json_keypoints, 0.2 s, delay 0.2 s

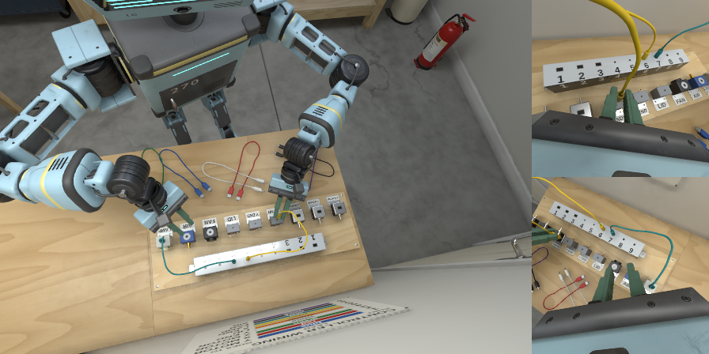R 501 -243 1096, 48 18 -86, 35 -94 0, 24. L 588 13 982, 51 -54 -67, -71 -70 2, 13. Base. Camera 686 -183 1847, -24 24 -94, 52 85 9
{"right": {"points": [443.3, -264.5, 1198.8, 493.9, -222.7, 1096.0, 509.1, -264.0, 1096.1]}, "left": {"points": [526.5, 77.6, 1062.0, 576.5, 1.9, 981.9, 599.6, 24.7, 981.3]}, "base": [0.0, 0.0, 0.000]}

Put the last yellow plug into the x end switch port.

{"right": {"points": [444.8, -265.2, 1195.2, 493.4, -224.1, 1091.1, 508.8, -265.3, 1091.4]}, "left": {"points": [525.9, 78.5, 1038.5, 582.8, 8.3, 958.9, 596.8, 22.6, 958.7]}}
